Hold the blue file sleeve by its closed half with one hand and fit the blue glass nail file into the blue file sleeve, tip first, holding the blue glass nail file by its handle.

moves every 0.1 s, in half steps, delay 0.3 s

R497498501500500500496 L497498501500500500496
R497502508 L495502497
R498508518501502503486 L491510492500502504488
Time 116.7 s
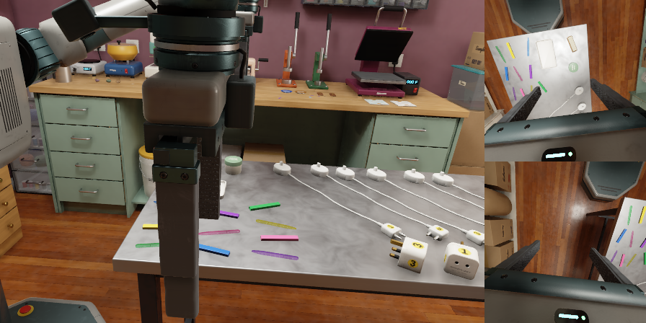C524 R489558317500600500505500600128e414502278 L497549469500600500505500600128e445495536

R499520542500504507500 L481526478501504510500
R500536567500506512484 L470544462501508517483
R501552595501510517500 L457562444502512523500
R501564614502512520484e577510561 L449576432502514527484
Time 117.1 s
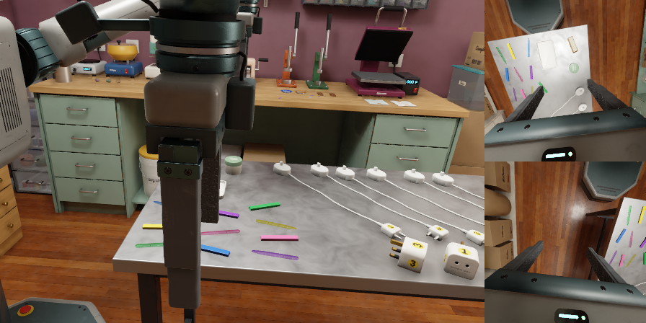C524 R488559320498600500506500600112e415502279 L495551468498600500506500600112e446496535

R500572628503512521500e586512574 L443584426503514528500
R499574632504512524483e587520579 L439588421504514531483
R501574633505514522500e588528585 L437588420506516532500
R501574633505514522484e586538588 L439588421506516532484
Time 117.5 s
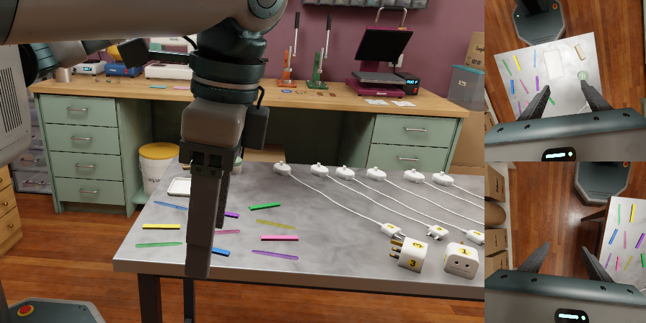C524 R489570338487599501512501599080e427504288 L488563457483599502513500599079e453501527

R501576633505514522500e581546589 L440588419506516532500
R501576633507514523486e579552595 L440588419507516530486
R501574629508514521500e574554597 L442588423507514530500
R502574620507512519495 L445588427506514528494
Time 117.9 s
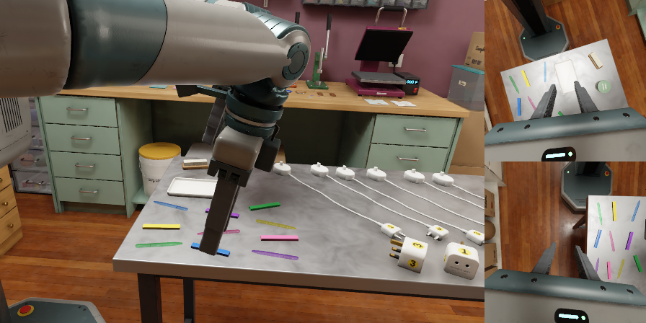C524 R489583360474596505520501598047e441509303 L478579443465593509523499597046e462510513

R499570602505510515500 L453584439507510523500
R498564577504508512500 L463576453504508517500
R499550549 L477560473504506509500e509546456
R498536525 L487542487e504526474
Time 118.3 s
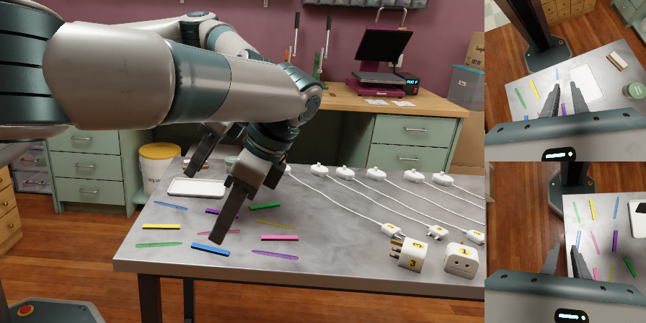C524 R490596381462592510527501596029e452518318 L469594430451585516531500595026e468523497

R498518511 L493522496
hold
L499502502
hold
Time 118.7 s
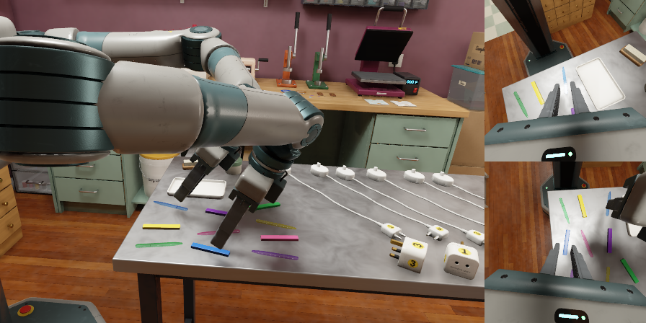C524 R490603387460591512529500596029e455523323 L466603427447583519533500594026e469528491

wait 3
L497498501
R496496502 L497496501
hold
hold
R497498501
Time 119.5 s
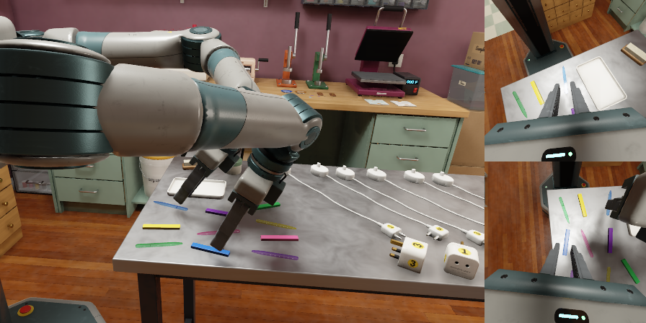C524 R490604387460591512529500596029e455523323 L466603427448583519533500594026e469528491

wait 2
R499504502501500503500 L496504502
R502510501 L496512502499500502500
R503522502 L496524502
R502528501 L499532502
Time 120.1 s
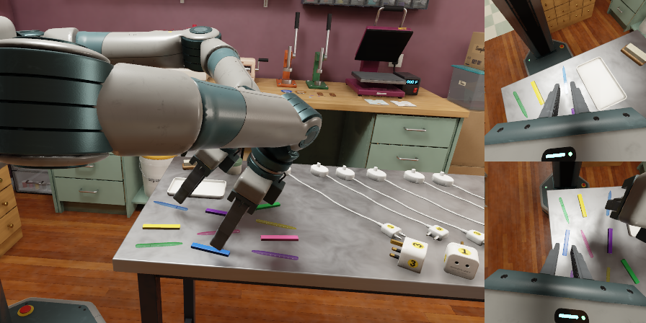C524 R490604387460591512529500596029e455523323 L466603427448583519533500594026e469528491

R499528502 L499530502
R497522501 L497524501
R497514501 L497514501
L497508501
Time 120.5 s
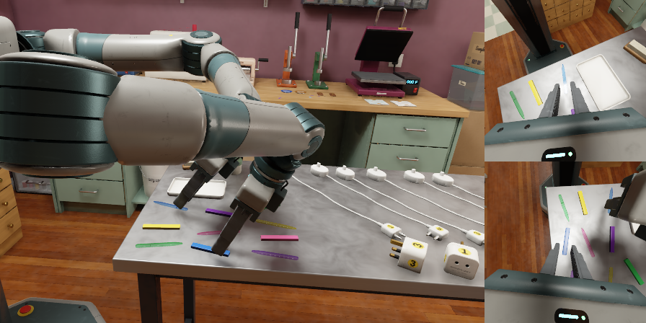C524 R491608388459590512529500596029e456527324 L466608427447583519533500594026e469532491

R499502502
hold
R500500500500500500472 L499504502500498500474
hold
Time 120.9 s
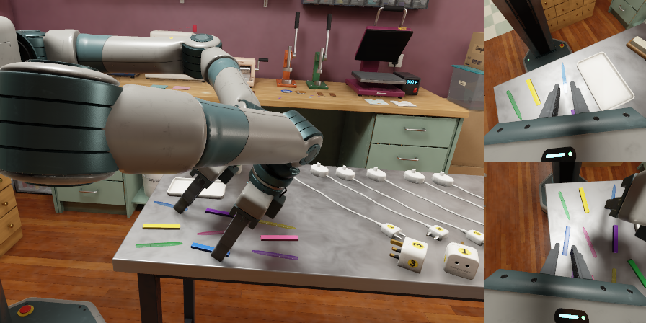C524 R490610388459590512529500596028e456528324 L466610427447583519533500594026e469533491

L497504501
hold
hold
hold
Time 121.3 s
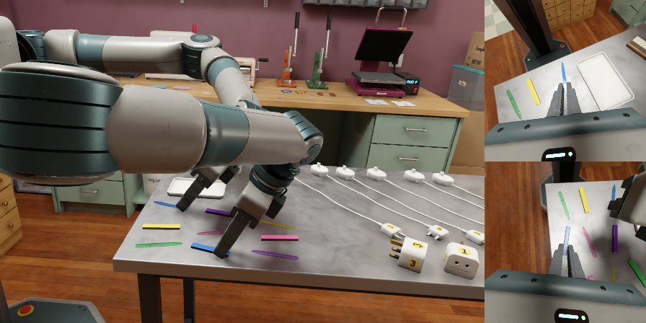C524 R490610388459590513529500596012e456528324 L466610427447583518532500595008e469533491

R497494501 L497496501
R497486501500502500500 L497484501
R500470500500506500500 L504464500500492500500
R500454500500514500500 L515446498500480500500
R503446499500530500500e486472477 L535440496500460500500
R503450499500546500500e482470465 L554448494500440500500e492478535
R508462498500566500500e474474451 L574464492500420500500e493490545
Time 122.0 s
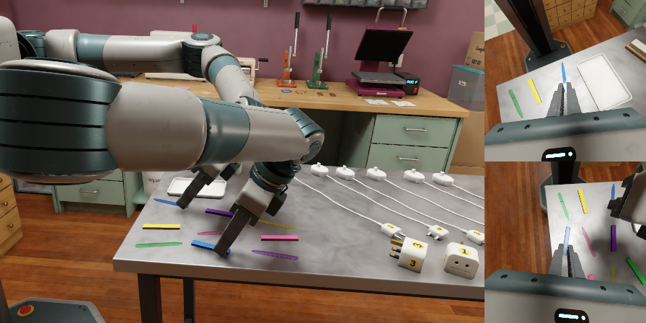C524 R491606387459590514532500595012e456526323 L467605427446583516528500596008e469531492

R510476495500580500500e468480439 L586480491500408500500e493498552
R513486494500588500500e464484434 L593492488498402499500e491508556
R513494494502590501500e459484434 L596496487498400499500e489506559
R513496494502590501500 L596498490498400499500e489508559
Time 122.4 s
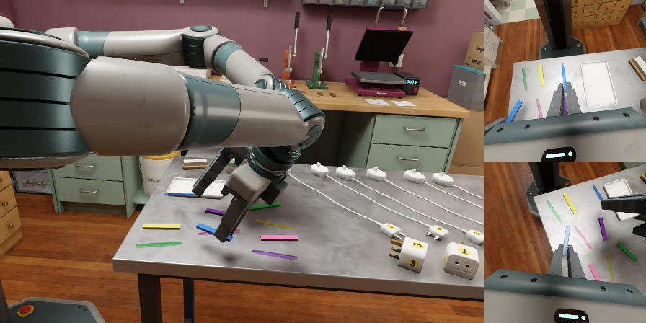C524 R492599387466590526562500578012e451520315 L478598425444582493487499599008e468528499

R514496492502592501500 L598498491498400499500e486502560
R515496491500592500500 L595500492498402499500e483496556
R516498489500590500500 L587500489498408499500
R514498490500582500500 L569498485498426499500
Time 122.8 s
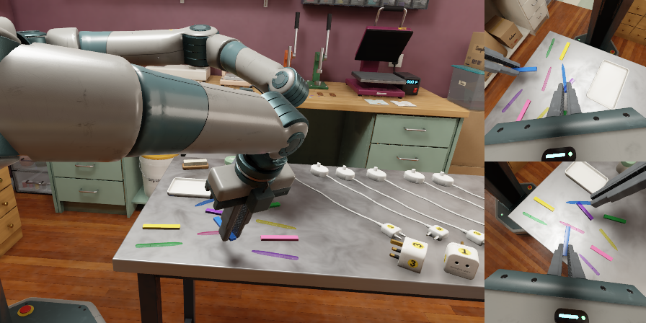C524 R495599386484590540594501535012e444516304 L495598423457582463434499575008e466528510

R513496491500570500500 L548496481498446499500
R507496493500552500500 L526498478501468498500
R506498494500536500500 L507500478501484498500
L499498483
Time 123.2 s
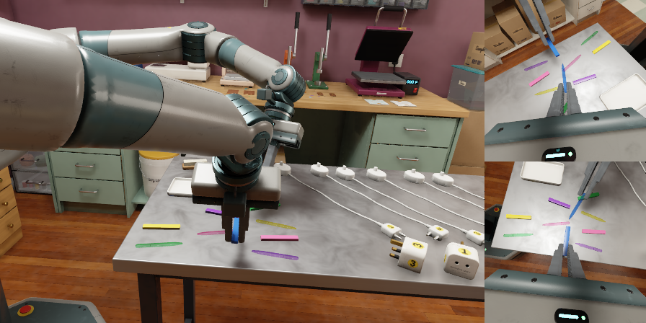C524 R498599384503590543600501491012e439511298 L507598421477582448408500540008e464527516

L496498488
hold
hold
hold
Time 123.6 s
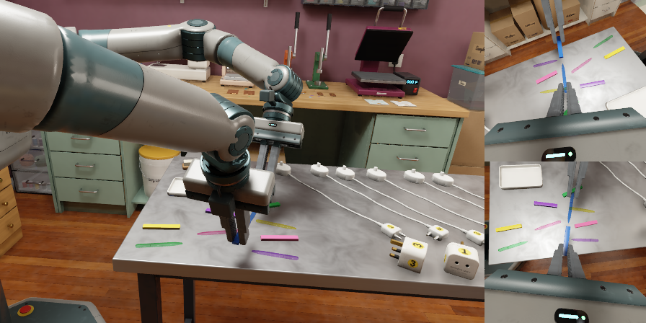C524 R499599383512590541595501470012e436506298 L510598418483583446405500530008e464525515

L496498500497500501500
L497498498493500503500
L498496496488500504500
L499496494484500506500
L499496494484500506500
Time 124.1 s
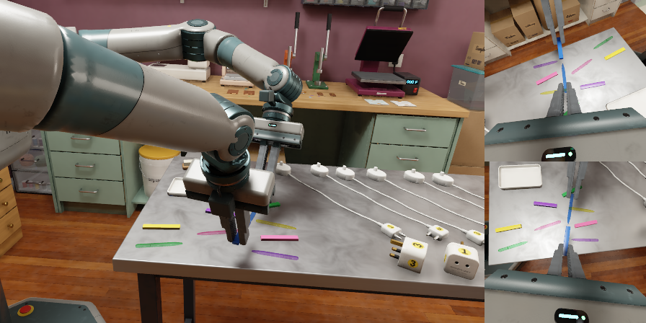C524 R499599383512590541596501470012e436506298 L509598417482582445405500530008e464526516

R497498501 L498496496487500506500
hold
L498498499
L498498499498500499500
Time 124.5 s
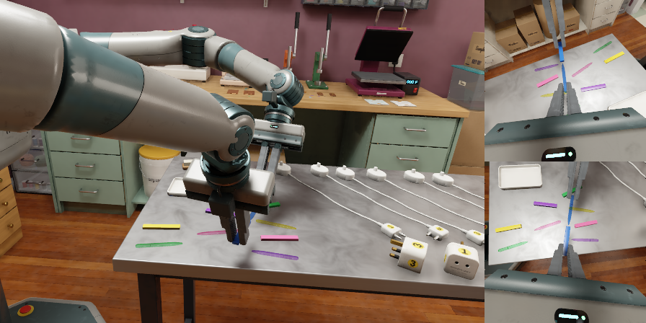C524 R499599383512590541596501470012e436506298 L509598416480577439405499530008e464530517

hold
hold
L497498501
L497498498
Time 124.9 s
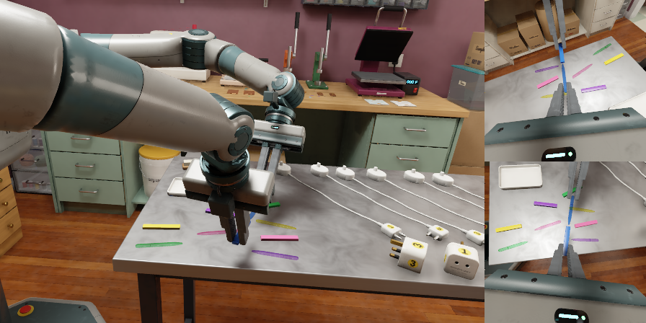C524 R499599383512590541596501470012e436506298 L509598416479575437405499531008e464532518

L494496494
L493496489
L493496489
hold
hold
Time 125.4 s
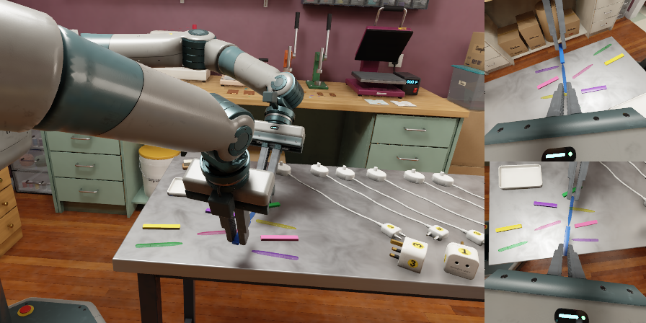C524 R499599383512590541596501470012e436506298 L509598415479575437405499531008e464532518

hold
L496498495
L495498490
L491498477
L487498468e510498473
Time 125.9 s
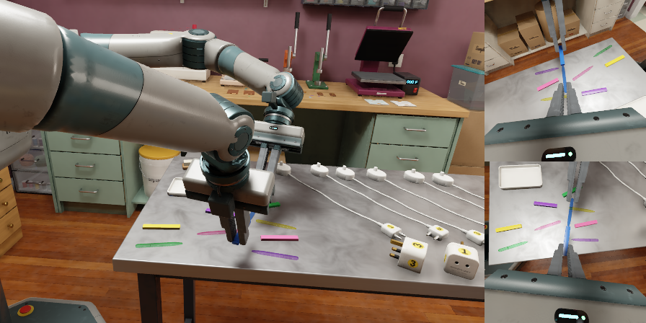C524 R499599383512590541596501470012e436506297 L509598414479575437405499531008e464532517

L484498459e509496470
L482498453e510492466
L482498450e511502464
L482498450e511502464
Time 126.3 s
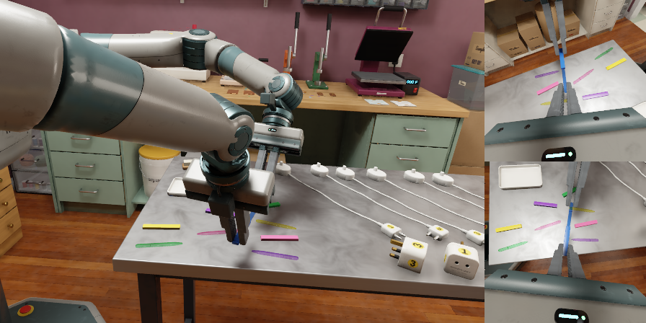C524 R499599383512590541596501470012e436506298 L507597409479575437405499531008e465531514

L483498456e510502466
R498498503501500498500 L485498464
L488500474
R499496502 L492496483
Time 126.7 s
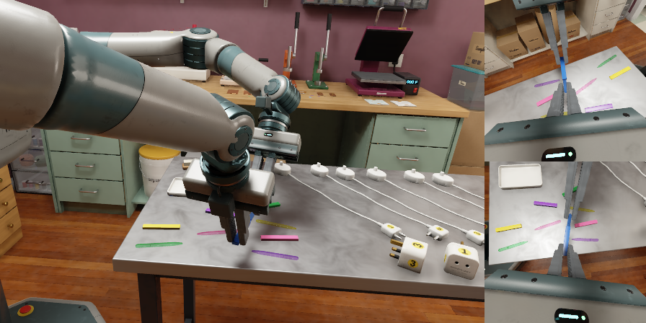C524 R499599383512590541596501470012e437505298 L504597400479575437405499531008e466530509

hold
L496498495
hold
hold
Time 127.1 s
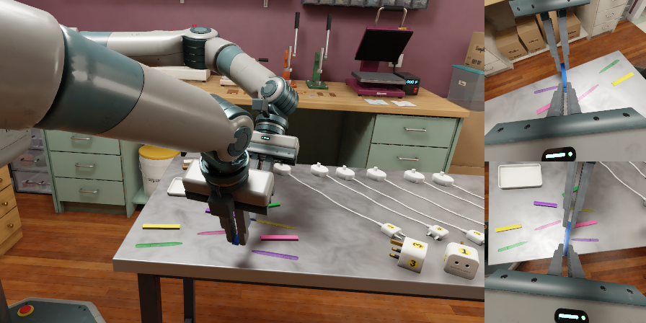C524 R499599383512590541596501470012e436506297 L503597397479575437405499530008e467529506

L497498498500502500514
hold
hold
hold
hold
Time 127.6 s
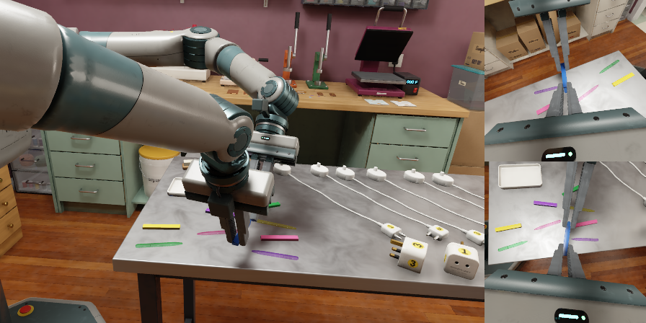C524 R499599383512590541596501470012e436506297 L503597396479575438405499531022e467529506

hold
L501498513
L506494525
R497502505 L514486549
R497510508 L520472569
R497522512 L524456582
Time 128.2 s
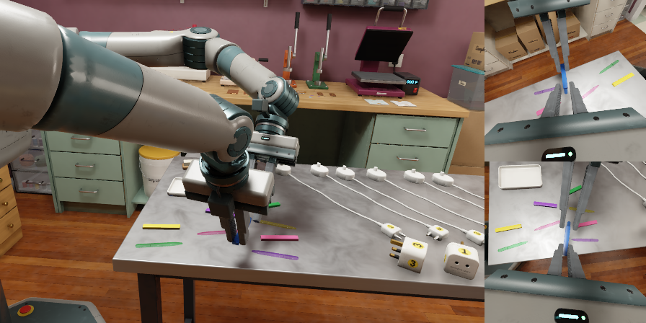C524 R499599383512590542596501470012e436506297 L503597397479575438405499531022e467530507

R498532515 L524442582e484478544
R499540513 L519438564e489474529
R498542511499500497500 L513444544e492476516
R497536505 L503456521500500500500e497482505
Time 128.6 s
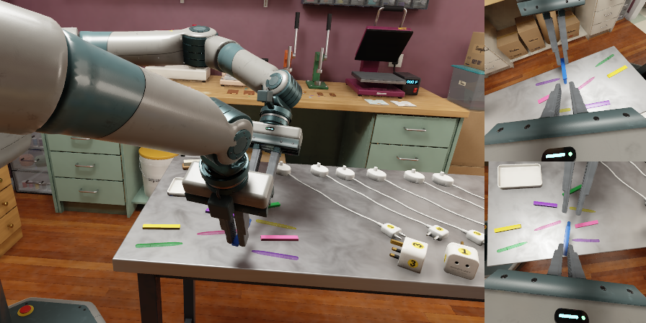C524 R499601384512590542596501471012e438507299 L507593408479575437405499531022e464528515

R498524503e510524504 L499470509e500490500
R497514501e507528497 Le500494496
Re505528496 L497492501
R498502499
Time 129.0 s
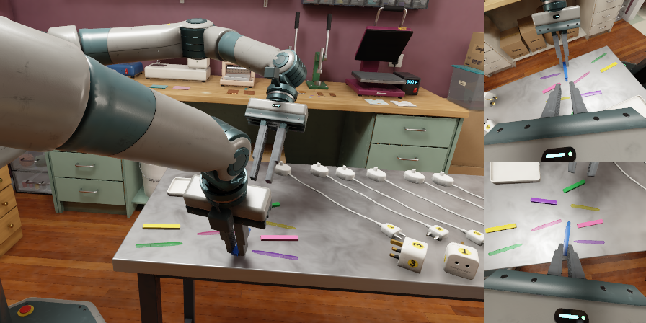C524 R499608386513590541596500471012e439509300 L509584415479575437405499531022e463524518

hold
hold
R497498501500500500512
hold
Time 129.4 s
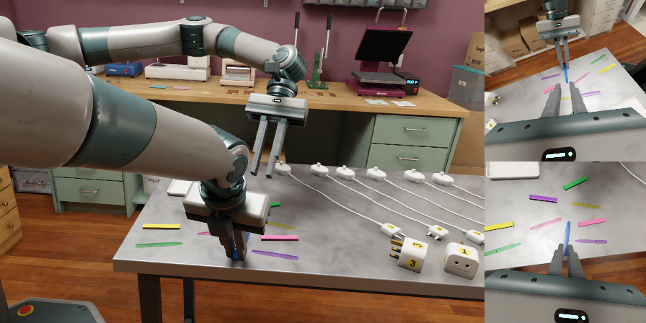C524 R499610386513590541596500471012e440513299 L509583415479575437405499531022e463523518

hold
hold
R499496502
R499488502
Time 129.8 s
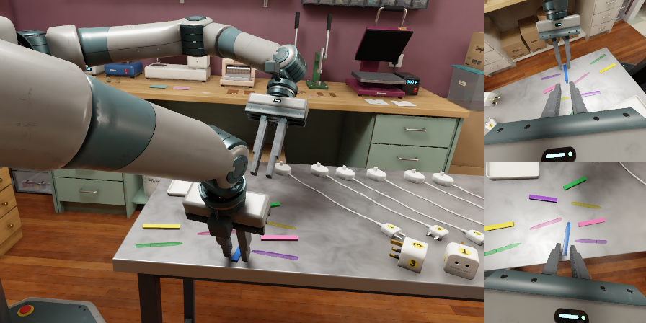C524 R499610386513590541596500471024e440513299 L509583416479575437405499531022e463523518

R497474501
R494446494
R494422484
R489404469
R485404460
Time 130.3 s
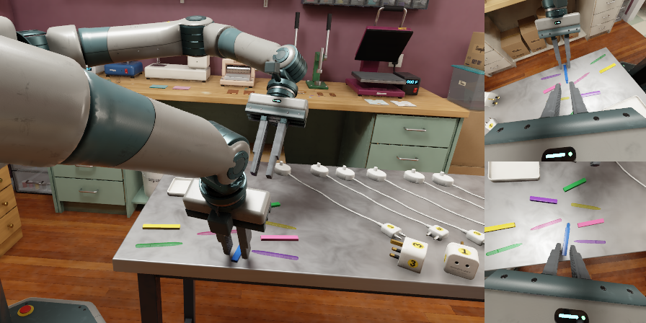C524 R498606386513590541596500471024e439511298 L509583415479575437405499531022e463523518

R484422462
R488446471
R491472485
L499498502
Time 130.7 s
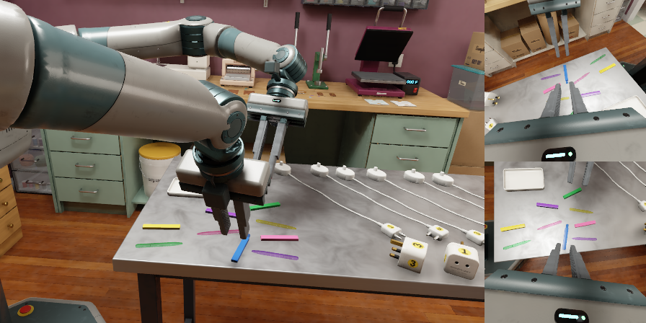C524 R497592381514590541596499470024e433506294 L509583415479575437405499531022e463523518

R498496499
hold
hold
hold
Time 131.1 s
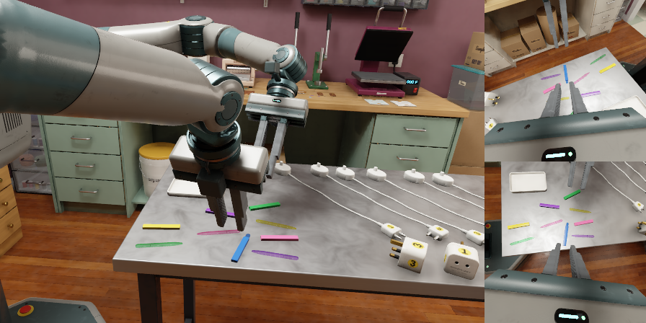C524 R496587378513590541596500471024e429504290 L509583415479575437405499531022e463523518

hold
hold
hold
hold
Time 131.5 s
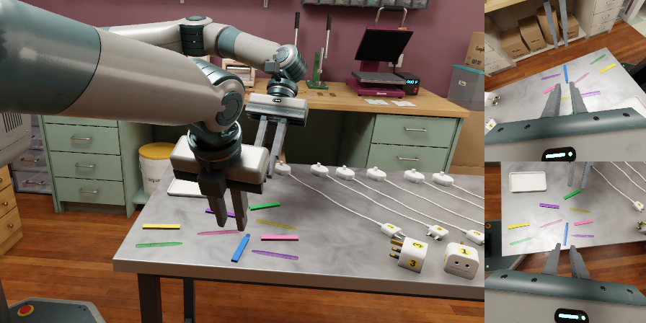C524 R496587378513590541596500471024e429504290 L509583415479575437405499531022e463523518

hold
hold
hold
hold
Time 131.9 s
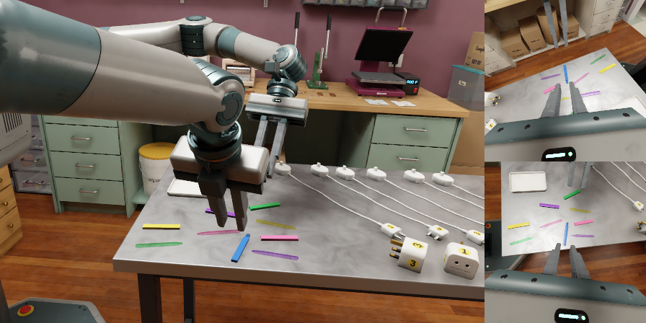C524 R496587378513590541596500471024e429504290 L509583415479575437405499531022e463523518

done
